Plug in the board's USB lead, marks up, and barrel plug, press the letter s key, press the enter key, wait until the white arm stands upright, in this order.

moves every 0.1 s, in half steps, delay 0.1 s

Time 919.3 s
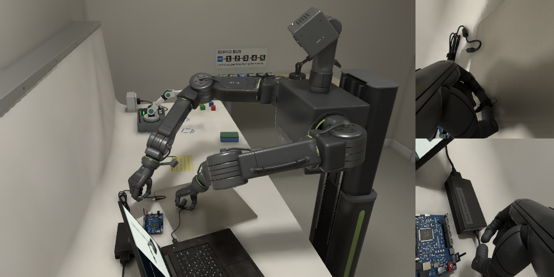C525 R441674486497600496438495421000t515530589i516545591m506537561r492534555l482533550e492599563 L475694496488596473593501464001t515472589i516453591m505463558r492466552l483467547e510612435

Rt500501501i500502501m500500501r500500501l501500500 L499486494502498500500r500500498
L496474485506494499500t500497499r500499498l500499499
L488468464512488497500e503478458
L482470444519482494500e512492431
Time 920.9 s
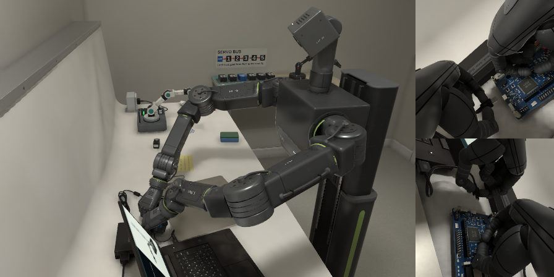C525 R450693479498600495452495413000t515531590i516547592m505537562r492534556l483533550e491610557 L452690459500599510599499511002t515472590i516453592m505462555r492465549l482465545e520614405

L498526500t501494498i501506497m500500498
Lt500497499i500504498
R502504502t500500501 Li500503498m501500500
R502504502 Lm500500501r500500501l500501501
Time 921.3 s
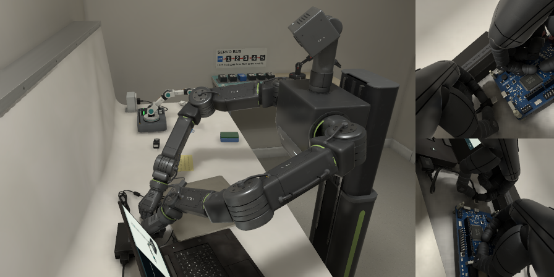C525 R450693479498600495452495413000t515532590i516547592m505537562r492534556l483533550e491611557 L452694459499599510599500512002t515472590i515453592m506463553r491464548l482465543e520616406

Lm500500502
Ri499501500 Lr500501501
Rt499498501
L502498502
hold
Ri499501501
hold
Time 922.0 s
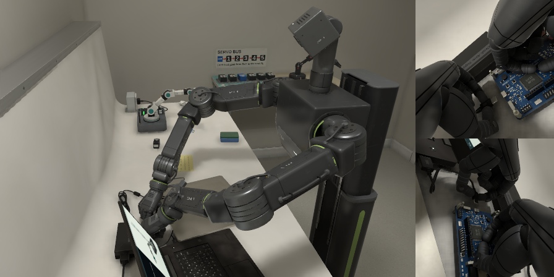C525 R450693479498600495452495413000t515533590i515547591m506537562r492534556l483533550e491611557 L452694460498599510599500512002t515472590i515453592m506463555r491465549l482466544e520616406

Rt499497501
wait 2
R504506502t499497502 L502500502500498502500
L502500502498498504500
R504508502 L502500504498498504500
L500500504497498506500
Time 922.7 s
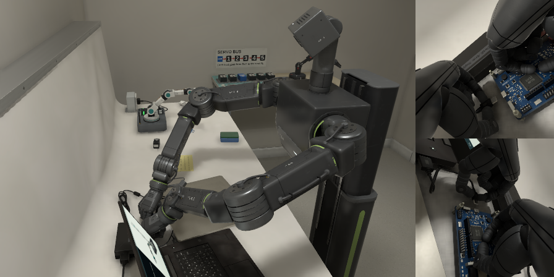C525 R450694479498600495452495413000t515532590i515547591m506537562r492534556l483533550e491611557 L452694460497600509599502513002t515472590i515453592m506463555r491465549l482466544e520617406

L500500504497498506500
Ri499501502 L502502502497498506500
L502502502497498506500
L502502502497498506500
